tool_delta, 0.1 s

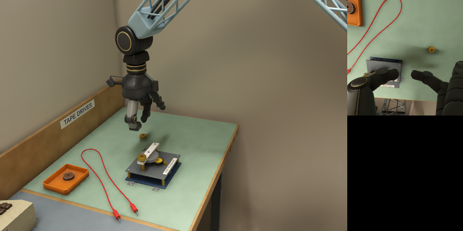R -115 495 966, 1 100 0, 30 0 95, 28, tips 0 -27 158, 30 123 159, 0 24 160, -30 124 158. Camera 610, -1 43 90, 100 2 0

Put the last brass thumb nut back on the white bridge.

R517536500500500453499t500500500i500502498m500500500r500502499
